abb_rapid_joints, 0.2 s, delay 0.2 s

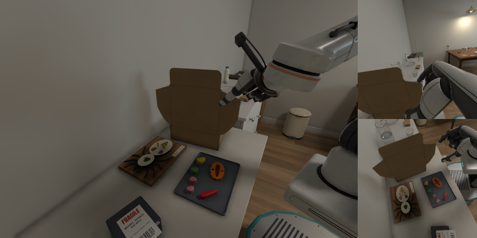R joints -69 -7 116 -101 126 126, 414 234 350, 72 -5 -69, 10 -98 17, 64, tips 22 7 177, 22 122 178, 9 62 106, -14 57 94, -30 56 85. Torso joints 429. Camera 86 725 549, 71 -53 -46, -61 -79 -3
MoveAbsJ [-69.2,-6.7,116.3,-100.8,125.9,126.1], vmax, fine, tool0;
g_MoveTo 64.2;
Set_thumb [21.7,6.7,176.5];
Set_index [21.5,122.3,178.2];
Set_middle [8.5,62.0,106.0];
Set_ring [-14.3,56.9,94.2];
Set_little [-30.4,55.8,84.6];
Set_torso [429.3];

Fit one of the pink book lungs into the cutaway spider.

MoveAbsJ [-73.1,-16.8,128.4,-84.2,110.8,126.8], vmax, fine, tool0;
g_MoveTo 39.5;
Set_thumb [21.6,24.3,176.5];
Set_index [21.4,103.8,178.2];
Set_middle [8.5,61.9,105.9];
Set_ring [-14.8,56.7,94.8];
Set_little [-30.0,55.8,84.4];
